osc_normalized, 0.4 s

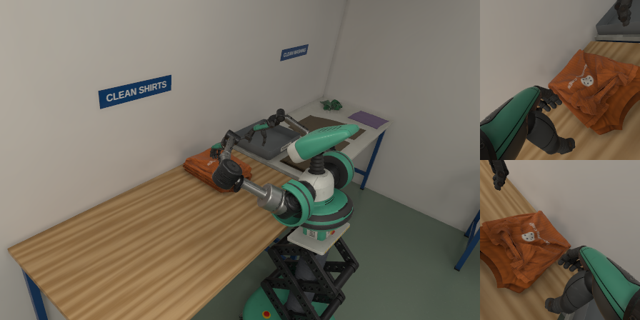R 573 -221 1026, 1 3 -100, 93 36 2, 69, tips 15 5 125, 21 89 126, 4 89 125, -13 90 122, -28 91 108. L 567 84 1020, 0 -3 -100, -96 30 -1, 69, tips 15 -5 124, 21 -89 125, 4 -89 125, -12 -90 122, -28 -91 109. Base. Camera -441 1274 1964, 51 -69 -51, -75 -65 11

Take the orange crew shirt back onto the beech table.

[0.030, 0.154, -0.113, 0.029, -0.023, -0.032, -0.45, 0.000, 0.000, 0.000, 0.000, 0.000, 0.000, 0.000, 0.000, 0.000, 0.000, 0.000, 0.000, 0.000, 0.000, 0.000, 0.063, -0.111, -0.107, -0.042, -0.019, 0.028, -0.46, 0.000, 0.000, 0.000, 0.000, 0.000, 0.000, 0.000, 0.000, 0.000, 0.000, 0.000, 0.000, 0.000, 0.000, 0.000, 0.000, 0.000, 0.000]
